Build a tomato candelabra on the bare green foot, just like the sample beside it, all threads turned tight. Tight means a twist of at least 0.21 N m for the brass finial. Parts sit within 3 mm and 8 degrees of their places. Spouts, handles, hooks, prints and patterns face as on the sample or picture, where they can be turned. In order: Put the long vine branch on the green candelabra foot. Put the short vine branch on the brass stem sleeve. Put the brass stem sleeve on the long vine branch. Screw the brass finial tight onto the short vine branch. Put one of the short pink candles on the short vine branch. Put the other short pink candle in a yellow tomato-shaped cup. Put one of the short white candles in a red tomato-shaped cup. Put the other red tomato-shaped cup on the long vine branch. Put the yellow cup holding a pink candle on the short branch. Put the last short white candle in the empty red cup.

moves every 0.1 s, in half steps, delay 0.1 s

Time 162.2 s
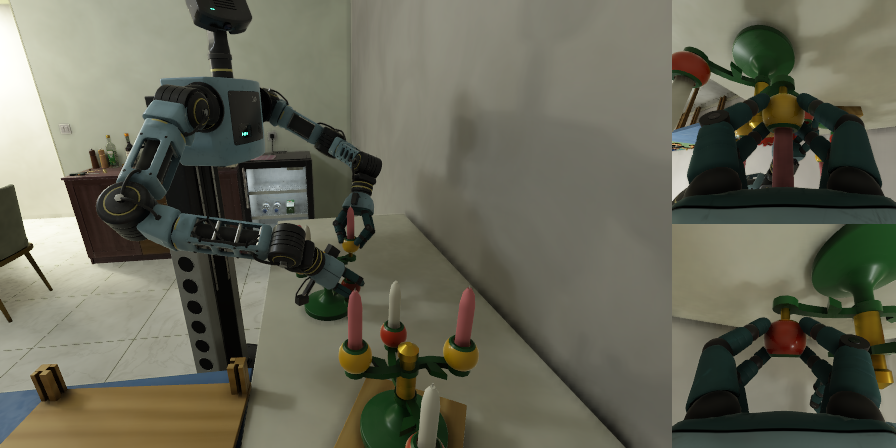C521 R505607421556569545436502576028t519479631i519523631m481524631r481479631e400551402 L508593456478583449592500460026t519520631i519478631m481477631r481521631e493539556

R498512502 L496514503
R498514502 L496514503
R498514502 L498514502
R498510502 L498510502
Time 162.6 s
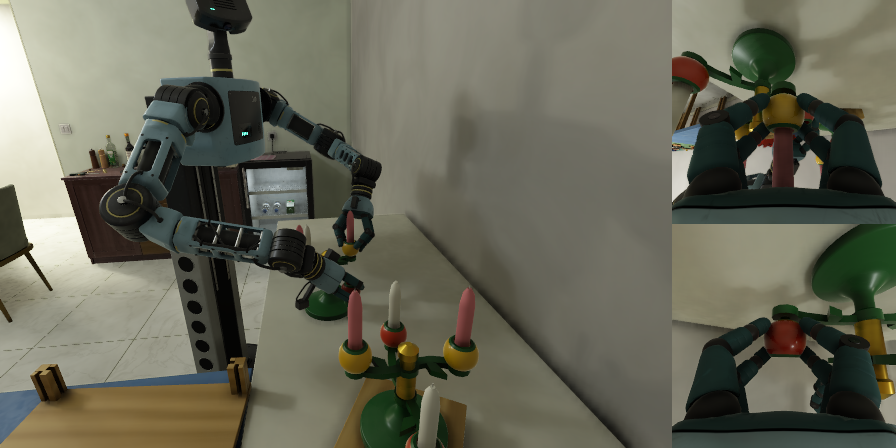C521 R505609421556569546436502576028t519479631i519523631m481524631r481479631e400552403 L508596456478583449592500460026t519520631i519478631m481477631r481521631e493540555

R498506502 L498508502
R498504502
hold
hold
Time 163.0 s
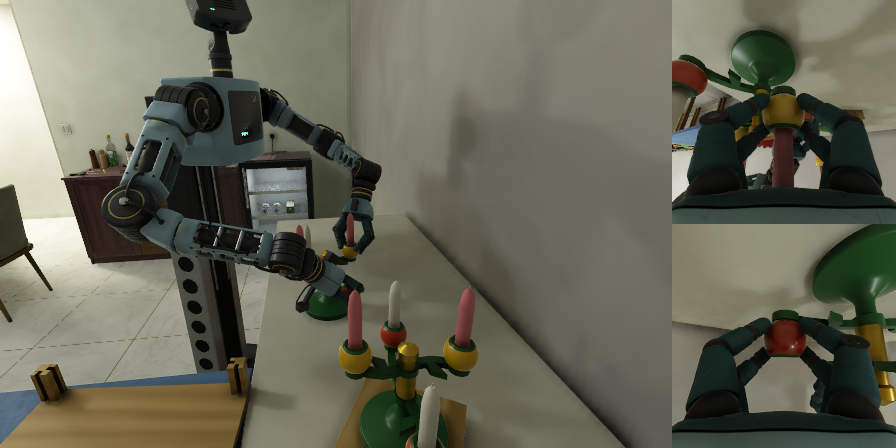C521 R505610421556569546436502576028t519479631i519523631m481524631r481479631e401553404 L508597456478583448592500460026t519520631i519478631m481477631r481521631e492540555

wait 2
Rt500508498i500487496m500486496r500512496 Lt500492497i500512496m500512496r500488496
R498500502t500503499i500496499m500495499r500504499 Lt500497499i500504499m500504499r500496499
Rt500499500i500501500m500501500r500499500 L498498502t500501500i500499500m500499500r500501500
R498498502t500497500i500503500m500503500r500497500 Lt500503500i500497500m500497500r500503500
Rt500495500i500505500m500505500r500495500 Lt500505500i500495500m500495500r500505500
R496496501t500488500i500510500m500510500r500488500 L499496504t500518500i500483500m500483500r500517500
